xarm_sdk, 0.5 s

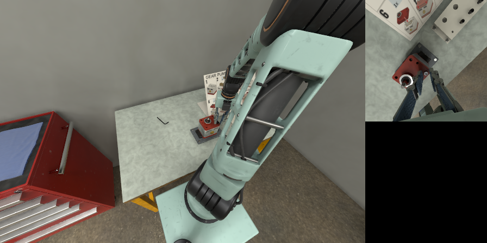R 325 -263 135, 0 0 -100, -56 -83 0, 22. Base. Camera -9 105 662, 59 -25 -76, -39 -92 0
arm.set_servo_cartesian([324.9, -263.1, 135.3, -179.9, -0.2, -34.1])
arm.set_gripper_position(133)
base.move(0.0, 0.0, 0.0)

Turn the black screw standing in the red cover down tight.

arm.set_servo_cartesian([324.8, -263.6, 135.5, -180.0, -0.2, 34.0])
base.move(-0.1, -0.1, 0.0)
